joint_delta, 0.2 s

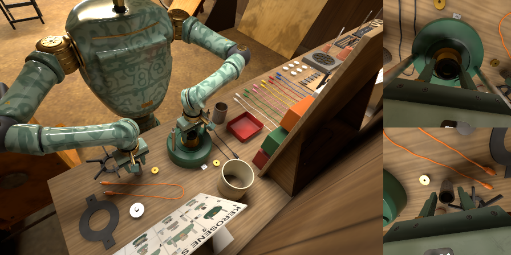R joints 90 47 -101 117 -128 94 44, 401 -190 71, 0 0 -100, 0 -100 0, 50. L joints 90 22 -94 103 -128 103 49, 425 52 103, 1 0 -100, 0 -100 0, 54. Torso joints 378. Base. Camera 782 -257 746, -47 41 -78, 60 80 6

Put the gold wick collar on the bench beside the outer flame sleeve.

R510502504504507509495500 L506500503504504505500492 B500500500
